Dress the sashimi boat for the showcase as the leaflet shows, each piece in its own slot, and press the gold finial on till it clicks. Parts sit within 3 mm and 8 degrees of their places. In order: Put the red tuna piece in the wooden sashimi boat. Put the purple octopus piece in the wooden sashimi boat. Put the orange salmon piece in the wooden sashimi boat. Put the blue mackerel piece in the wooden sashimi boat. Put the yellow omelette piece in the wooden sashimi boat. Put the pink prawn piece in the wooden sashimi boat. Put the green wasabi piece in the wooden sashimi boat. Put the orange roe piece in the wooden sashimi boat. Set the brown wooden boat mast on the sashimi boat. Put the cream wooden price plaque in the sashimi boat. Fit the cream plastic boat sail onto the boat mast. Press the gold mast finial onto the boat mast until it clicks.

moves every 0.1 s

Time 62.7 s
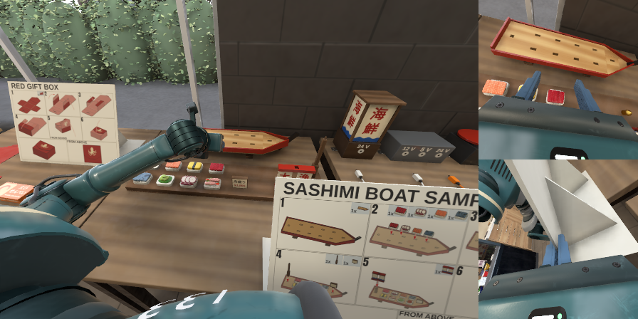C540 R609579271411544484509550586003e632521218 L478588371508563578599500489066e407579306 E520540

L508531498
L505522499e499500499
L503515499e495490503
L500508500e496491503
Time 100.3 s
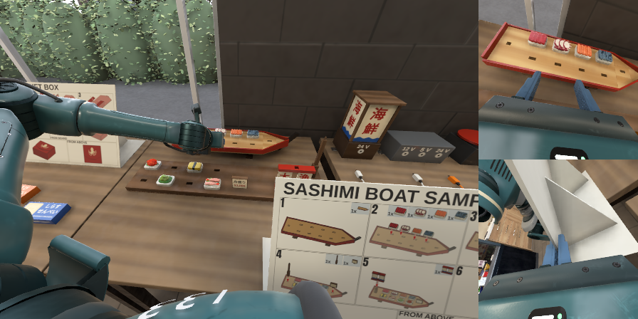C540 R609580271411544484509550586003e632521218 L474592381507561579600500491066e404532315 E520540

L463508471
L470512476
L478516482499500500500
L487516490
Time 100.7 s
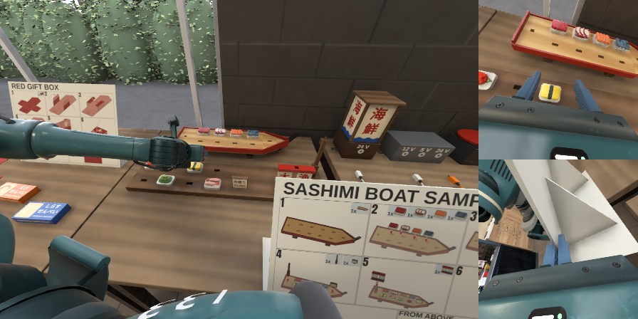C540 R609579271411544484509550586003e632521218 L461596371507562578600500491066e392537304 E520540

L494514496
L499509499
L500503500
hold
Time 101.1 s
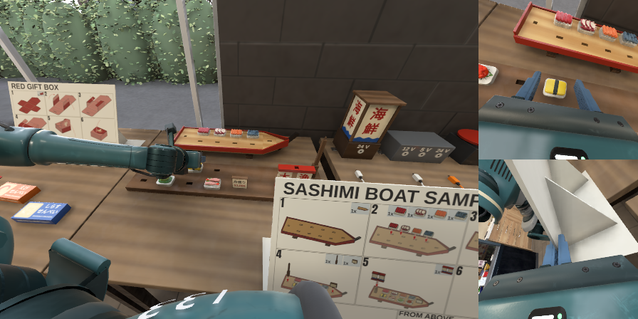C540 R609579271411544484509550586003e632521218 L460600370506562578600500491066e391538303 E520540

hold
hold
L501506501
L501512502
L501516502
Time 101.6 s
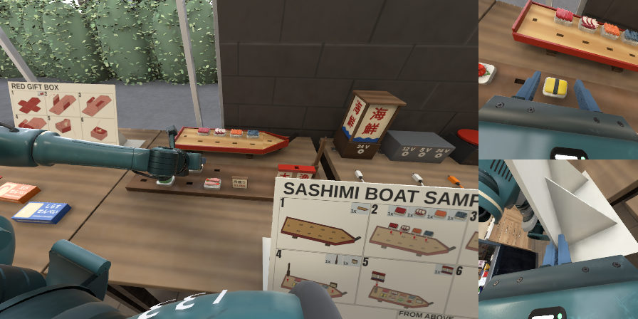C540 R609579271411544484509550586003e632521218 L460603370506562578600501492066e392539304 E520540

L501517500
L500514500
Re500500502 L500511500e501508501
L500506500
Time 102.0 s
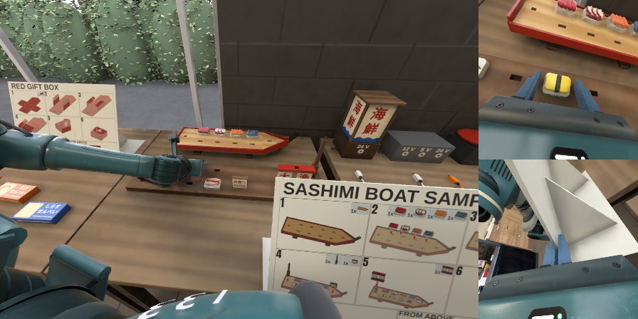C540 R609580271411544484509550586003e632521218 L460609370506562578600501492066e393541306 E520540

hold
hold
L500500500499500500474
hold
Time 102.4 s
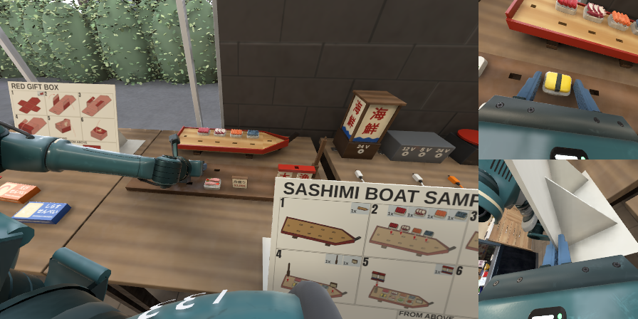C540 R609579271411544484509550586003e632521218 L460609370506563577600501492059e393542306 E520540

hold
hold
hold
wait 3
L500491500
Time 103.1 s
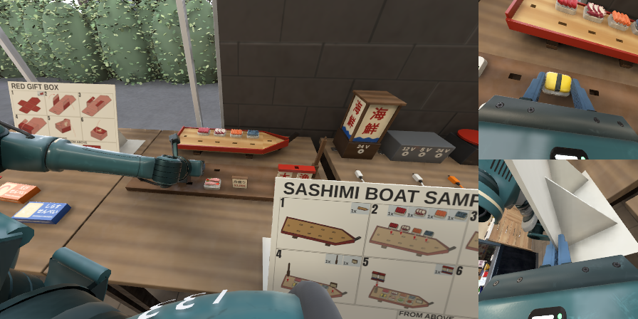C540 R609579271411544484509550586003e632521218 L460609370506563577600501492051e393542306 E520540

L500481500
L499473499
L499469500
L499468505
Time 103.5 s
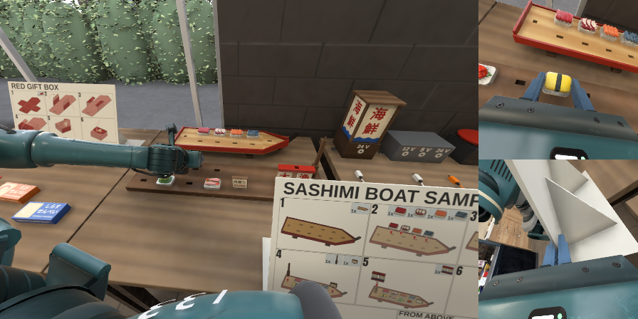C540 R609579271411544484509550586003e632521218 L460599370506563577600500492051e390540303 E520540

L500468511
L500474522
L499481533e508488508
L499490543
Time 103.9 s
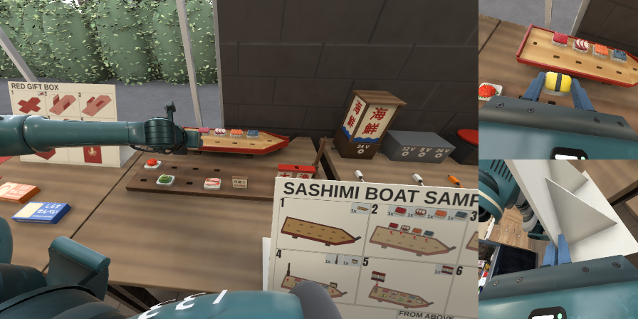C540 R609579271411544484509550586003e632521218 L460588379506563577600500492051e391535304 E520540

L500496548501501500500
L500501547
L499504542
L500513530
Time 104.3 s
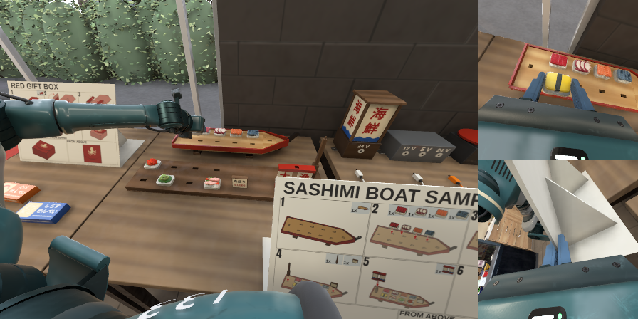C540 R609579271411544484509550586003e632521218 L459587399507563577600500491051e399534311 E520540

L500520519
L500521509
L500516503e505502504
L500508500e503498502
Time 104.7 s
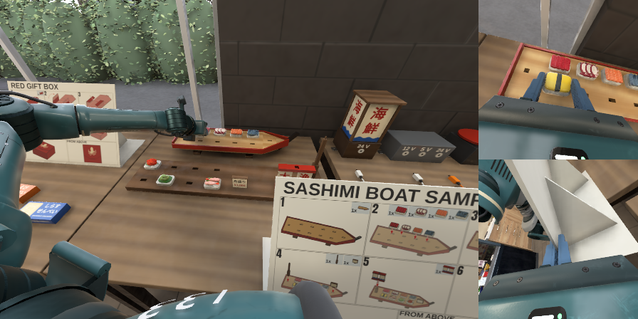C540 R609579271411544484509550586003e632521218 L459595404507563578600500491051e403536314 E520540

Le501501501
L500501499
hold
hold
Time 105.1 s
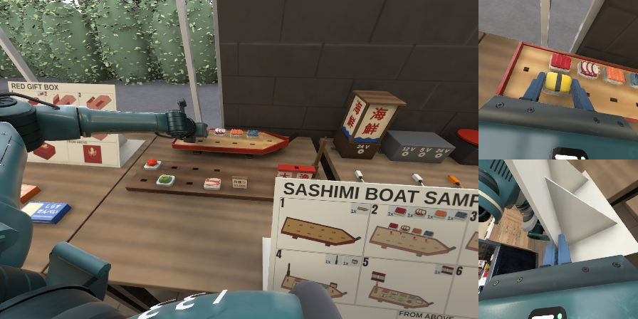C540 R609580271411544484509550586003e632521218 L459596404507562578600500491051e403537314 E520540

hold
L500501500
L500503500
L501505499
L501505499
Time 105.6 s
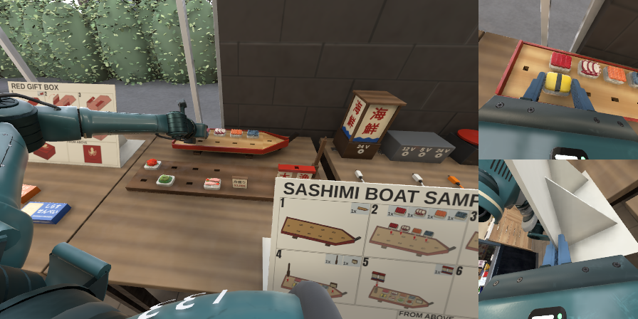C540 R609579271411544484509550586003e632521218 L459597404507562578600500491051e403537315 E520540

L501505500
L500505500
L500505500
L500505500
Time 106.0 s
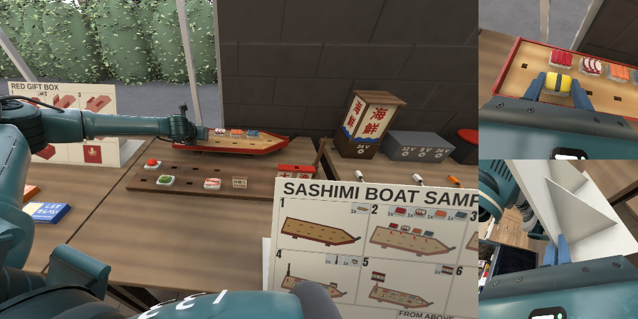C540 R609579271411544484509550586003e632521218 L460599404507563578600500491051e403538315 E520540

L500505500
L500505500
L500504500
hold
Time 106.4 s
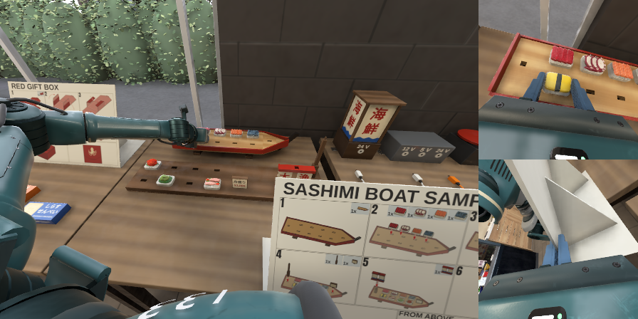C540 R609579271411544484509550586003e632521218 L460601404507562578600500491051e404539315 E520540

L499501500499501500500
hold
hold
hold
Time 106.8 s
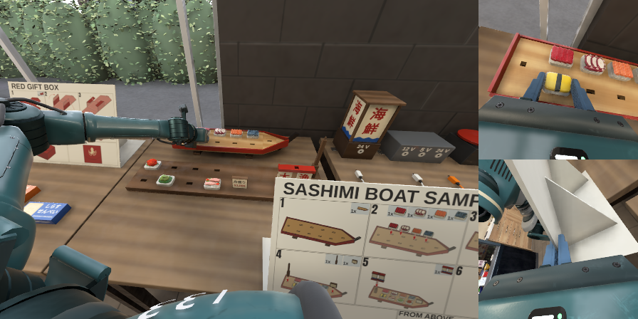C540 R609580271411544484509550586003e632521218 L460601404508563577599500490051e404539315 E520540

L500501500500499500510
L500501500500499500508
hold
hold
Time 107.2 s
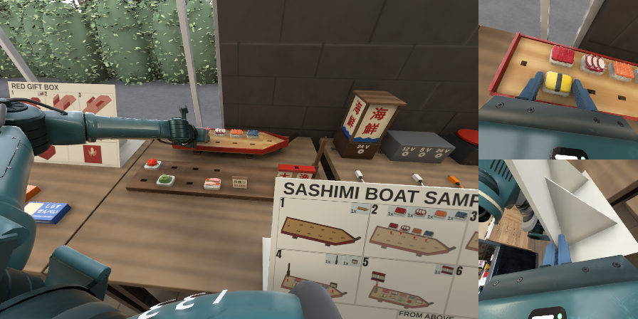C540 R609579271411544484509550586003e632521218 L460602404507563577600500491059e404539315 E520540

hold
hold
L500492500
L500482500
L500472499e496487496
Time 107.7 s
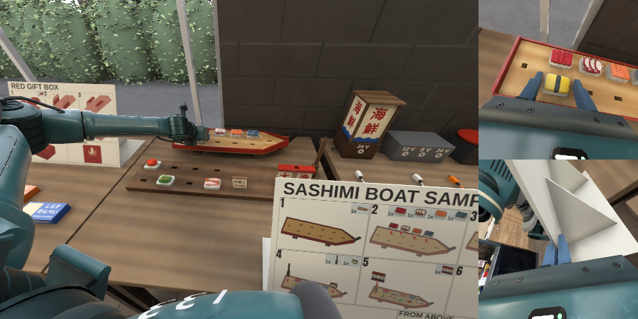C540 R609579271411544484509550586003e632521218 L460598404507563577600500491059e403538315 E520540

L501468495500500500507e494485494
L505475483e491490492
L510487469e491495492
L513497460
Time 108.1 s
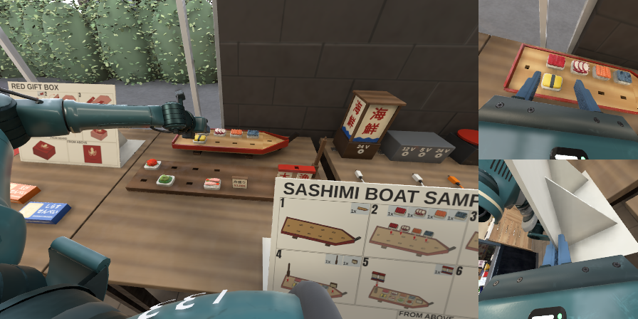C540 R609579271411544484509550586003e632521218 L462588397507563577600500490066e400533312 E520540

L515504455
L516506454499500500500
L516507453
L516507453
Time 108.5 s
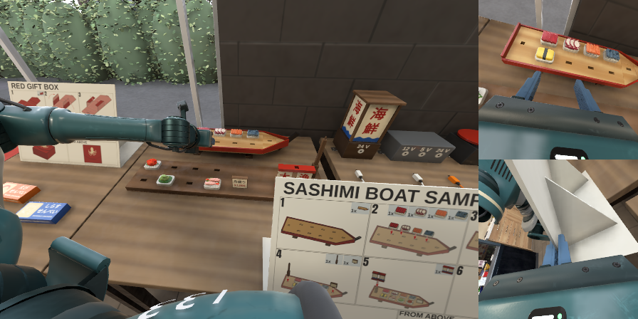C540 R609579271411544484509550586003e632521218 L469589377507564577600500490066e397535310 E520540

L517507452500499500500e507500506
L516506455e511498509
L515507458499500500500
L512512465
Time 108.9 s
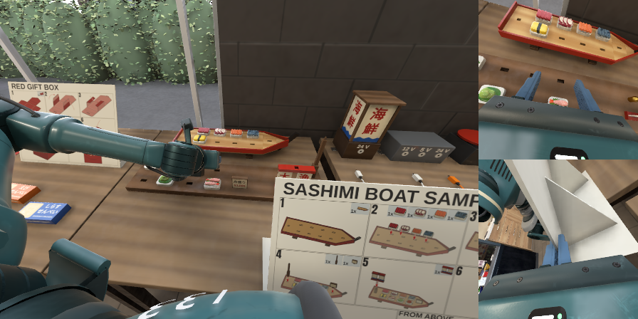C540 R609580271411544484509550586003e632521218 L476592357507564577600500491066e400535313 E520540

L509516475
L505517487
L502514495
L500508499
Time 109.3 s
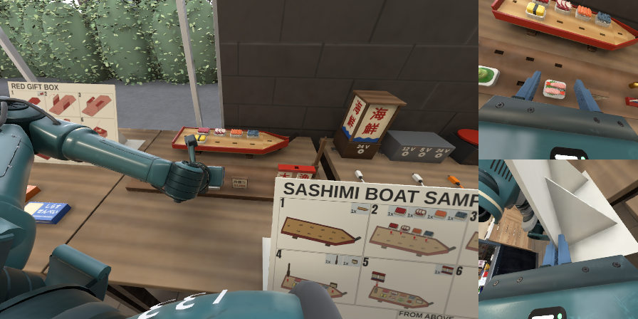C540 R609580271411544484509550586003e632521218 L478599350507564576600500491066e404539316 E520540

hold
hold
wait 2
L501506501
L501513501
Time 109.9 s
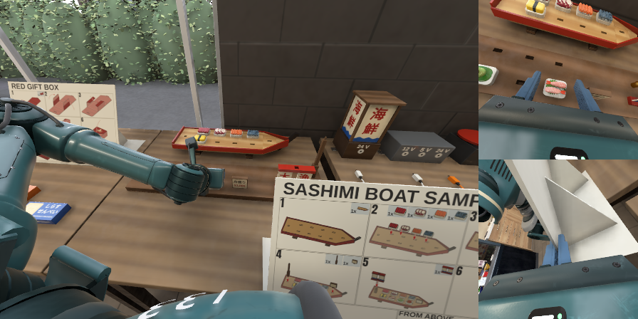C540 R609580271411544484509550586003e632521218 L478600350507564576600500491066e405540316 E520540

L501517501e506505504
L501517500
L501514500
L500511500
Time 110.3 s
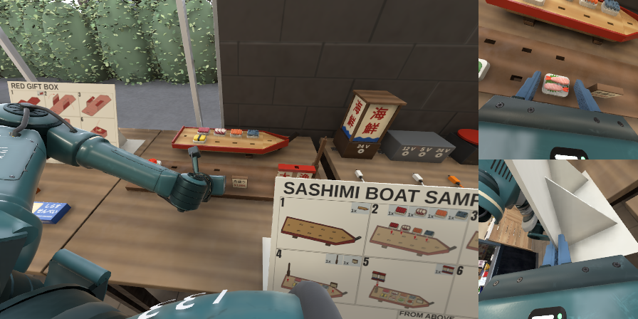C540 R609579271411544484509550586003e632521218 L479607351506564576600501491066e407542318 E520540

L500506500
hold
hold
L499500500500500500474
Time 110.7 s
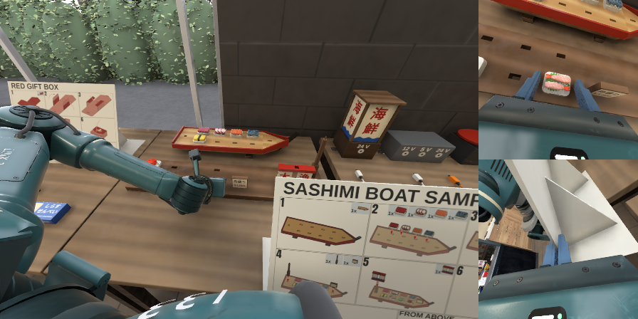C540 R609579271411544484509550586003e632521218 L479609351507564576600501491066e407543318 E520540

hold
L500500500
hold
hold
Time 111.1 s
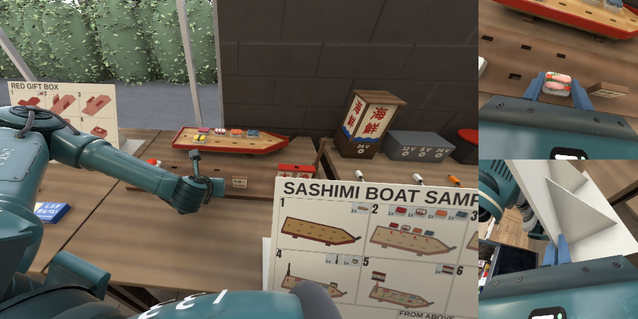C540 R609579271411544484509550586003e632521218 L479609351507564576600501491051e407543318 E520540

hold
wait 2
L500491500
L500482500
L500475500
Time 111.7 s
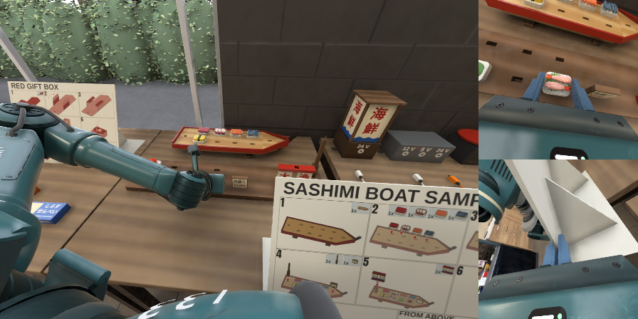C540 R609579271411544484509550586003e632521218 L479604351507564576600501491051e406541317 E520540

L499470501e494484495
L499468504e495481495
L500469508e495484495
L500474517
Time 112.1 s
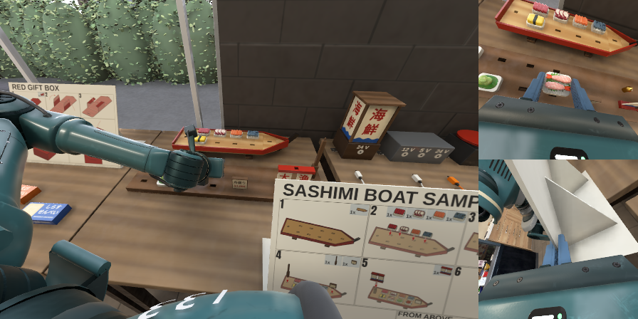C540 R609580271411544484509550586003e632521218 L479591353507564576600500491051e404535315 E520540

L499480527
L499487539
L499495546
L499498550
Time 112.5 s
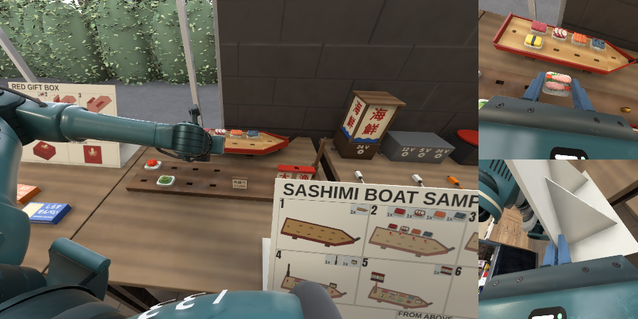C540 R609580271411544484509550586003e632521218 L478587371506564576600500491051e403533314 E520540

L499499550e510496506
L500500549
L500500549
L499502545500501500500
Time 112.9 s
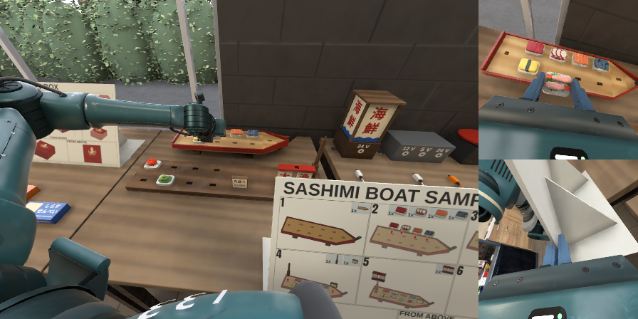C540 R609579271411544484509550586003e632521218 L478586392507564576600500491051e408532318 E520540

L499505538
L500513526e513504508
L500521516e511507507
L500520508e506507504
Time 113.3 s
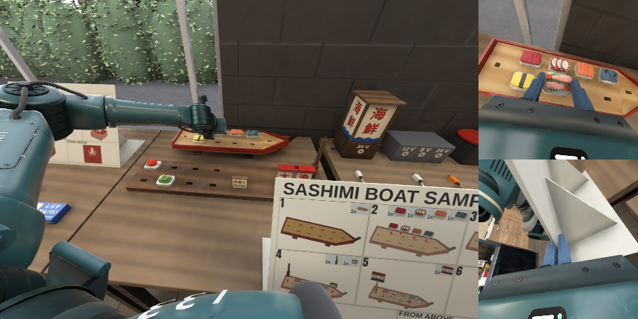C540 R609580271411544484509550586003e632521218 L477593402507564576600500490051e413534321 E520540

L500516502
L500508500
hold
L500500500
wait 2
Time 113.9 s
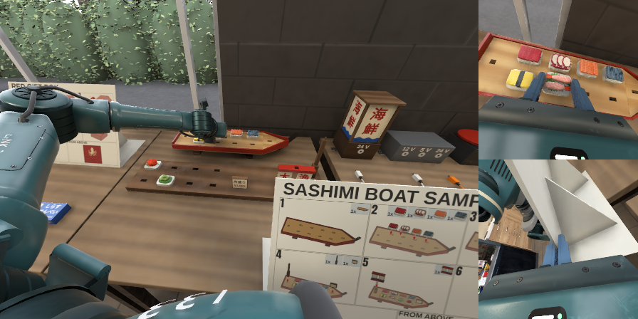C540 R609580271411544484509550586003e632521218 L477596402507564576600500490051e414536321 E520540

L500501500
L500503500
L500505500
L500505500
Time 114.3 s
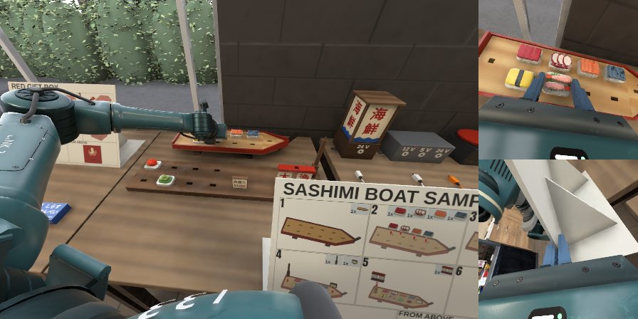C540 R609580271411544484509550586003e632521218 L477597402507564576600500490051e414537322 E520540

L500505500
L501505500
L501505500
L500505500
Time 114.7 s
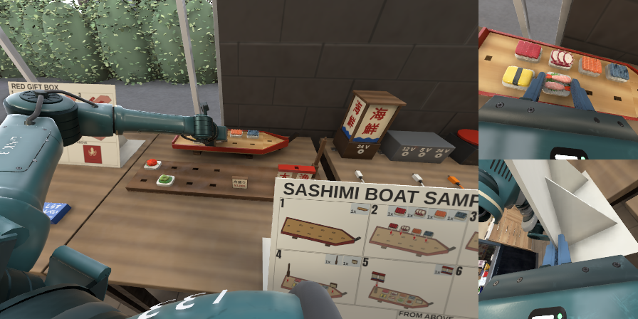C540 R609580271411544484509550586003e632521218 L478599402507564576600500490051e415538322 E520540

L500505500
L500505500
L500504500
hold
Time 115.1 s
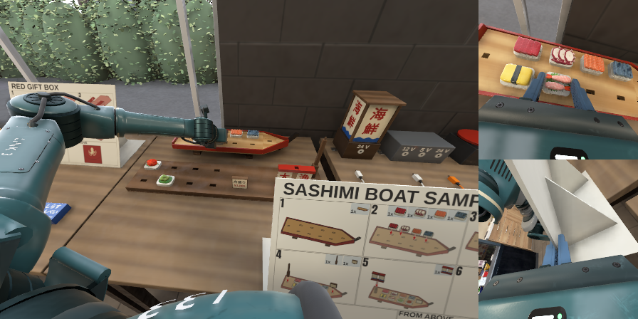C540 R609580271411544484509550586003e632521218 L478601402507564576600500490051e415539322 E520540

hold
hold
L500500500500500500510
L500500500500500500508
hold
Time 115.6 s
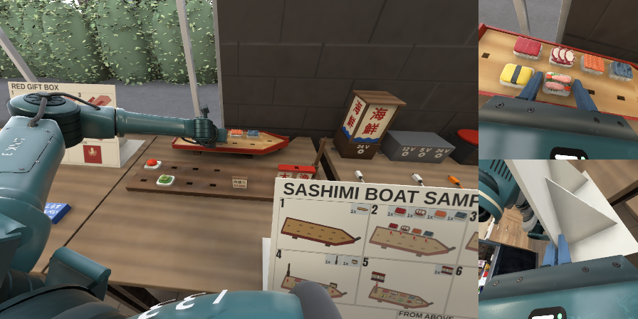C540 R609580271411544484509550586003e632521218 L478601402507564576600500490060e415539322 E520540

hold
hold
hold
L500491500
L500481499
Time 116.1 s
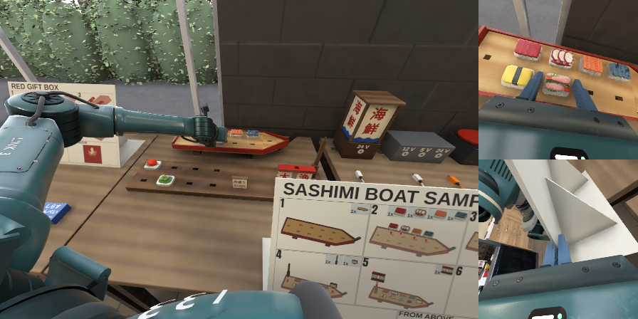C540 R609580271411544484509550586003e632521218 L478599402507564576600500490059e415538322 E520540

L498471498e494486496
L495468495500500500507e490483493
L486477484499500500500
L477490472498500501500
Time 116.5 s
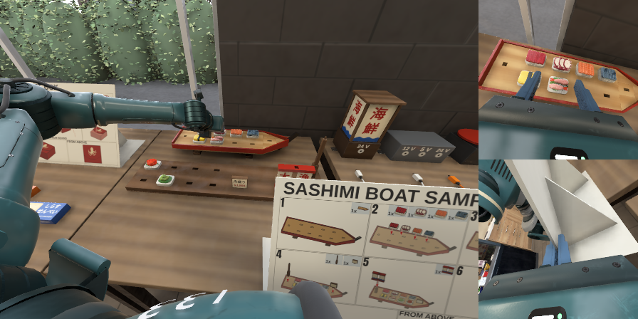C540 R609579271411543484509550586003e631521218 L473588397507565576600500490066e410533319 E520540

L469499464497499500500
L468504461497499500500
L467506460e463506468
L466507459498500501500
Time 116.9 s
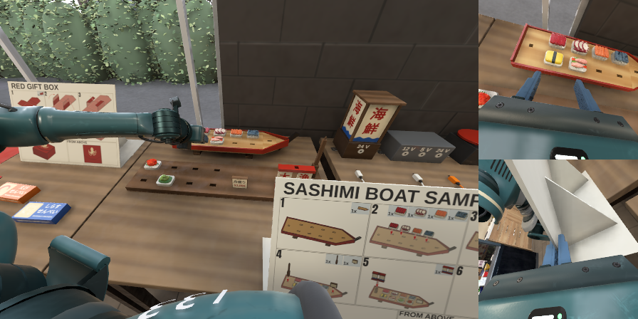C540 R609580271411544484509550586003e632521218 L460589380507567574600500491066e394535307 E520540

L466508460497500501500
L466508460497500500500
L467507460497499500500
L468508462497499501500
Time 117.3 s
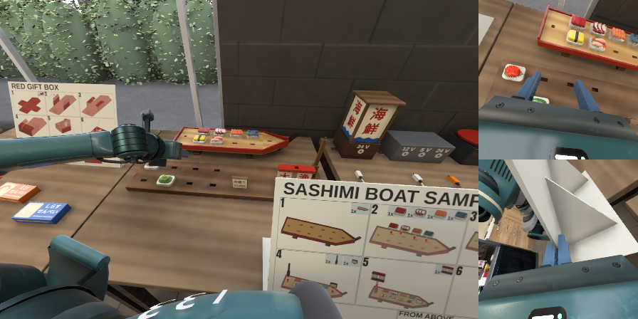C540 R609580271411544484509550586003e632521218 L446592363506570571600500491066e380541289 E520540

L474512469497500501500
L481516477498500500500
L489517487
L495515494
